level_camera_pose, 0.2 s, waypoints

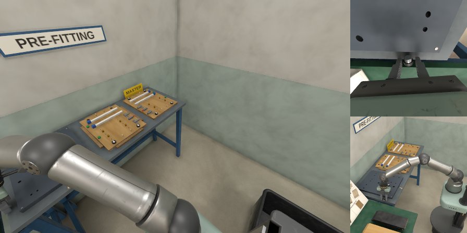R -672 608 176, -14 96 -22, 86 0 -52, 33. Base. Camera 609, 0 63 77, 100 0 0
R332652294486596478586500448033 B500500500

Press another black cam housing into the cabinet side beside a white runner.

R332652294486596478586500448000
